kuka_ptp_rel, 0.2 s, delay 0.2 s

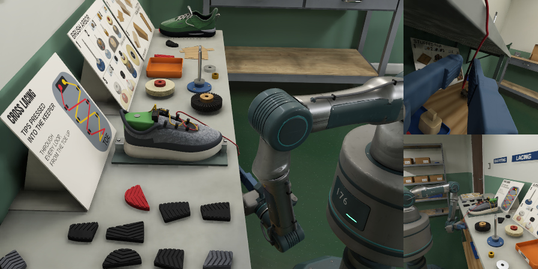R joints -3 80 117 -94 106 18, 416 -219 762, 20 -95 24, -98 -21 -1, 15. Torso joints 118. Base. Camera 849 650 1502, -29 -79 -54, -94 34 2

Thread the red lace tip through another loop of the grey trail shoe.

PTP_REL {A1 -0.84, A2 0.30, A3 0.13, A4 0.92, A5 -0.22, A6 0.46}
